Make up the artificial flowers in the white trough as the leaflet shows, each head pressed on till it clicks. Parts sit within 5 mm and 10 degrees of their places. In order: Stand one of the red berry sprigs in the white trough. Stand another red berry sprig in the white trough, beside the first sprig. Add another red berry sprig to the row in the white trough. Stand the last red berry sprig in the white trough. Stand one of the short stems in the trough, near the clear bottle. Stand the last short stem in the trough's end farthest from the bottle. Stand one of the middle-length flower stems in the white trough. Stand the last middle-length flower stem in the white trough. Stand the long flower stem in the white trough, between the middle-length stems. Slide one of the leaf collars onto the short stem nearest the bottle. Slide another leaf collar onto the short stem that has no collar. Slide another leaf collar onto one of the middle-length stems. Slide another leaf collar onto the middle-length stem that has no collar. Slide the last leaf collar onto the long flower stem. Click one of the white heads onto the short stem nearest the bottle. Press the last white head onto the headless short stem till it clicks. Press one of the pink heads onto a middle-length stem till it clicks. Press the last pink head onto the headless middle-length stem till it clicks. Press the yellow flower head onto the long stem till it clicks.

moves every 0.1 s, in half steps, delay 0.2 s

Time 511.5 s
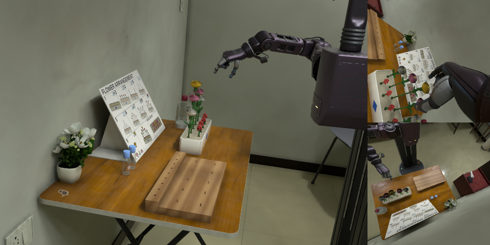C518 R548571644465590524410474464042t513502605i513577605m505537563r492533555l482533550e646544665

done
